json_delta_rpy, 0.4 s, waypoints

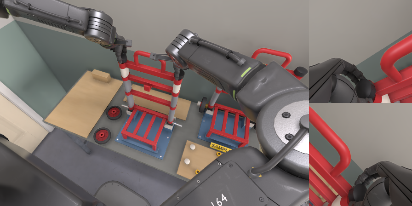R 580 -98 455, -1 -1 -100, 98 21 -2, 29, tips 12 18 104, 20 58 105, 6 60 106, -8 34 54, -18 33 49. L 554 132 457, -1 0 -100, -93 -36 1, 29, tips 13 -18 104, 20 -60 106, 5 -59 105, -8 -34 53, -18 -33 48. Base. Camera 162 -224 890, 50 27 -83, 47 -88 0

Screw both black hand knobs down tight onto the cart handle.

{"right": {"position": {"x": 1.7, "y": 0.1, "z": 1.1}, "rotation": {"roll": 0.1, "pitch": -0.8, "yaw": -53.7}, "grip": 0.16, "thumb": {"thumb_x": 2.0, "thumb_y": 18.0, "thumb_z": -4.0}, "index": {"index_x": -1.1, "index_y": -6.7, "index_z": -2.0}, "middle": {"middle_x": -1.1, "middle_y": -13.0, "middle_z": -4.0}, "ring": {"ring_x": 0.0, "ring_y": 0.0, "ring_z": -3.5}, "little": {"little_x": 1.0, "little_y": 0.0, "little_z": -2.0}}, "left": {"position": {"x": 0.7, "y": 2.4, "z": 0.2}, "rotation": {"roll": -0.5, "pitch": -0.5, "yaw": -53.1}, "grip": 0.16, "thumb": {"thumb_x": 0.3, "thumb_y": -16.5, "thumb_z": -3.9}, "index": {"index_x": -1.0, "index_y": 12.0, "index_z": -3.0}, "middle": {"middle_x": -1.0, "middle_y": 8.0, "middle_z": -2.0}, "ring": {"ring_x": 0.0, "ring_y": 0.0, "ring_z": -2.0}, "little": {"little_x": 0.5, "little_y": 0.0, "little_z": -3.1}}, "base": {"forward": -0.1, "left": 0.0, "turn_left": 0.0}}
